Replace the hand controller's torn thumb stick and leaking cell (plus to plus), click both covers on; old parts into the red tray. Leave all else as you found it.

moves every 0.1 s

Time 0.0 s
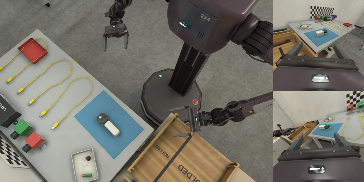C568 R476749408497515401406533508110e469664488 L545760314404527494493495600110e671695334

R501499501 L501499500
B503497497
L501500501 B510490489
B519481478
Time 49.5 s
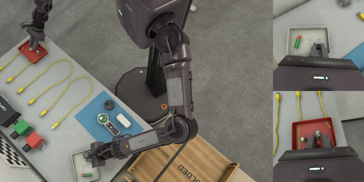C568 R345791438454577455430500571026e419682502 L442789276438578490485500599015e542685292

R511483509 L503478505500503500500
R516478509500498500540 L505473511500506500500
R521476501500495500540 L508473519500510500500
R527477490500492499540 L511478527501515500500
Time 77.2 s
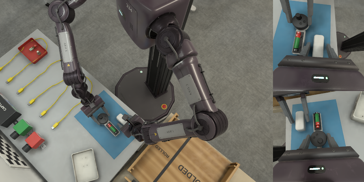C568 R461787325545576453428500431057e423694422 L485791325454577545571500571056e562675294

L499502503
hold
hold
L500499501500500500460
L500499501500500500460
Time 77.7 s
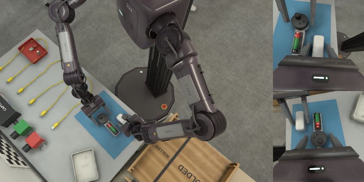C568 R461787325545576453428500431075e423694422 L485792325454577545571500571056e561675294

L500499501500500500460
hold
hold
hold
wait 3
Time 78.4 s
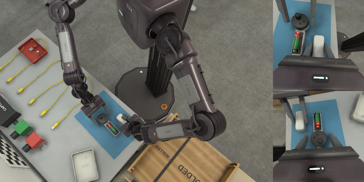C568 R461787325545576453428500431075e423694422 L485792325454577545571500571036e561675294

L500499501500500500460
hold
hold
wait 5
R498495503
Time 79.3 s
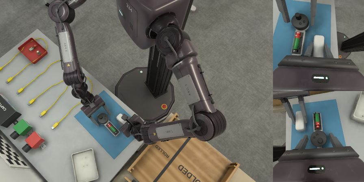C568 R461787325545576453428500431075e423694422 L485792325454576546571500571035e561675294

R495490507
R491484511
R487478516500501500505
R485473523500502500500
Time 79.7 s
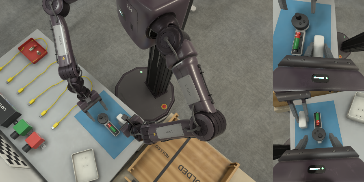C568 R457781329544576453427500431075e417690428 L485792325454576546571500571035e561675294

R483471528500502500500
R483470534500503500500 L501499502
R482471539500504500500
R482475540500505500500
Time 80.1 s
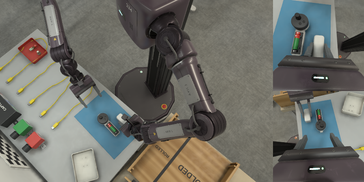C568 R448767346541576450423499436080e408681445 L485791325454576546571500571035e561675294

R484479537500505500500
R488484528500503500500
R492491518500502500500
R497496509
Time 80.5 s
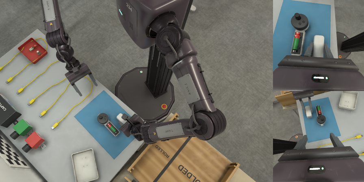C568 R443761357538576448420499440080e405677460 L485791325454576545571500571035e561675294

hold
hold
hold
R500499502 L500494501
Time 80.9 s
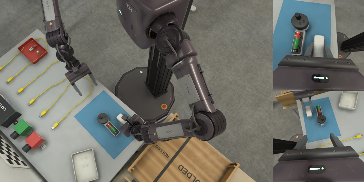C568 R443761356538576448420499440080e405677461 L485792325454576546571500571035e561675294

L500488501
L498482498
L495479494
L490481487500501500500
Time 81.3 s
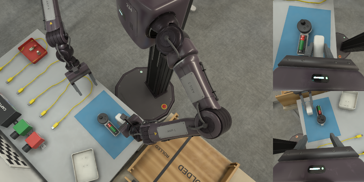C568 R443761357538576448420499440080e405676461 L484785324454577545570500571035e564672295

L485487481
L483494478
L483498478
L487500483
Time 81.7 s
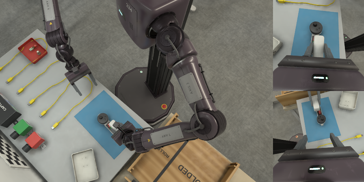C568 R443761357538576448420499440080e405676461 L475781313455576546571500570035e561673294

L492500490
hold
L500499501
hold
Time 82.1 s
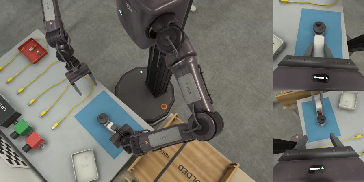C568 R443761357538576448420499440080e405676461 L474782311455576546571500570035e559674293

hold
L500500501
hold
L499499502
L498500504
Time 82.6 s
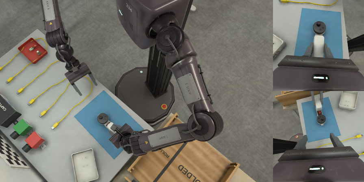C568 R443761357538576448420499440080e405676461 L474782311455576546571500570035e559674293

L495501506499501500500
L493502508
L492502508e490502497
L494501507
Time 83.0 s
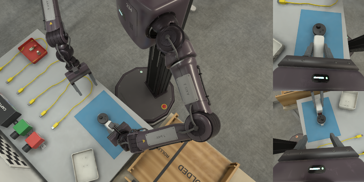C568 R443761357538576448420499440080e405677461 L471783314455577546572500570035e556675292

L497501504
L500504502
L500507501500500501500
L501510501
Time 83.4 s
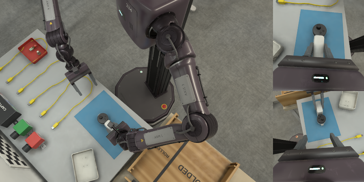C568 R443761357538576448420499440080e405677461 L470785314455577546572501570035e555676292

L500510502
L499509502
L500508502
L499511502
